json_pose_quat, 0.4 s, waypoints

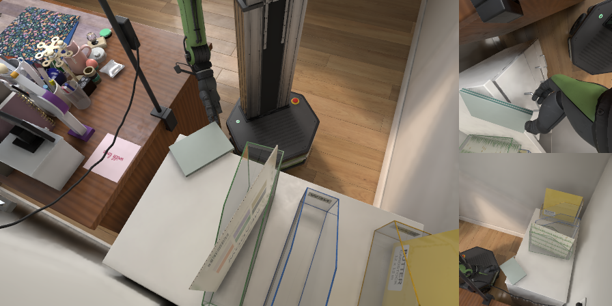R 228 -365 9, 99 -11 -5, -4 8 -100, 47, tips 15 16 125, 23 78 126, 6 78 125, -10 40 66. Camera 777 -441 794, -45 9 -89, 35 93 -8
{"arm": {"position": [0.228, -0.365, 0.009], "rotation": [0.478, -0.464, 0.558, -0.495], "gripper": 0.047, "thumb": [0.015, 0.016, 0.125], "index": [0.023, 0.078, 0.126], "middle": [0.006, 0.078, 0.125], "ring": [-0.010, 0.040, 0.066]}}

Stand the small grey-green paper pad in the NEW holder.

{"arm": {"position": [0.235, -0.366, 0.008], "rotation": [0.477, -0.469, 0.552, -0.497]}}
